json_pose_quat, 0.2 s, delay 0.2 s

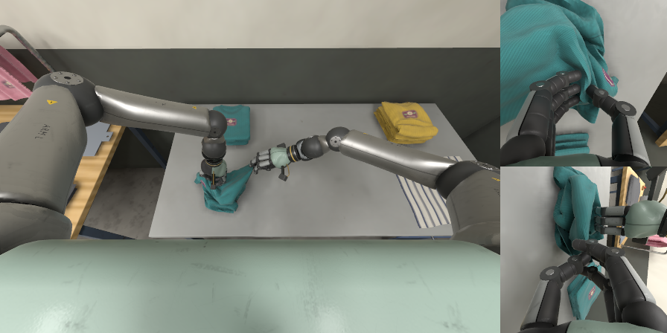R 477 -23 924, 1 81 -58, 0 58 81, 0, tips 0 2 141, 23 -7 141, 0 16 149, -23 -7 141. L 450 151 871, 0 18 -98, 0 98 18, 8, tips 0 13 144, 23 -12 146, 0 -13 146, -23 -13 146. Base. Head 0 60. Camera 122 -1 1548, 49 0 -87, 0 -100 0
{"right": {"position": [0.477, -0.023, 0.924], "rotation": [0.003, 0.004, 0.889, 0.458], "gripper": 0.000, "thumb": [0.000, 0.002, 0.141], "index": [0.023, -0.007, 0.141], "middle": [0.000, 0.016, 0.149], "ring": [-0.023, -0.007, 0.141]}, "left": {"position": [0.450, 0.151, 0.871], "rotation": [0.001, 0.002, 0.996, 0.088], "gripper": 0.008, "thumb": [0.000, 0.013, 0.144], "index": [0.023, -0.012, 0.146], "middle": [0.000, -0.013, 0.146], "ring": [-0.023, -0.013, 0.146]}, "base": [0.000, 0.000, 0.000], "head": [0.001, 1.050]}

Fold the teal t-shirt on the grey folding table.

{"right": {"position": [0.478, -0.023, 0.924], "thumb": [0.000, 0.016, 0.132], "middle": [0.000, -0.007, 0.140]}, "left": {"position": [0.450, 0.153, 0.870], "gripper": 0.000, "thumb": [0.000, -0.008, 0.133], "index": [0.023, 0.002, 0.141], "middle": [0.000, 0.000, 0.142], "ring": [-0.023, 0.000, 0.142]}, "head": [0.002, 1.047]}
